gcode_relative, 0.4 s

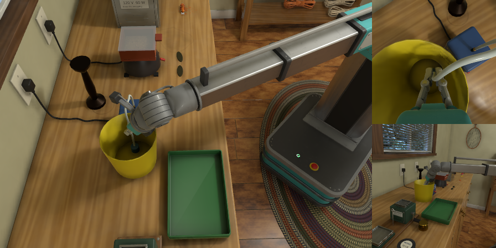R 958 -419 111, 15 -53 -84, -97 -26 -1, 5. Camera 1188 29 839, -41 -39 -83, -69 73 0

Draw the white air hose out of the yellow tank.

G91 G1 X-9.8 Y-9.5 Z-0.3 A0.0 B0.0 C0.0 S0.0
